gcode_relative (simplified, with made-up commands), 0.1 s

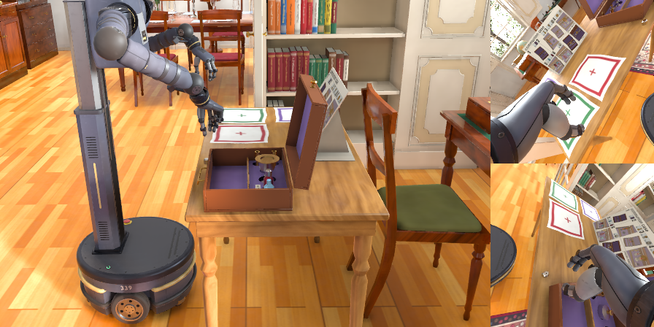R 377 -292 142, 0 0 -100, 48 88 0, 34, tips 15 22 124, 24 71 126, 6 71 125, -10 40 66, -22 39 59. L 331 268 205, 0 0 -100, -86 51 0, 52, tips 15 -13 125, 23 -81 126, 6 -80 125, -10 -40 66, -22 -39 59. Base. Camera 500 -2034 742, 0 92 -39, 100 -1 -2

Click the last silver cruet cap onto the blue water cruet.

T1 G91 G1 X-3.8 Y7.1 Z-12.8 A-0.1 B-0.1 C2.1 S33.9
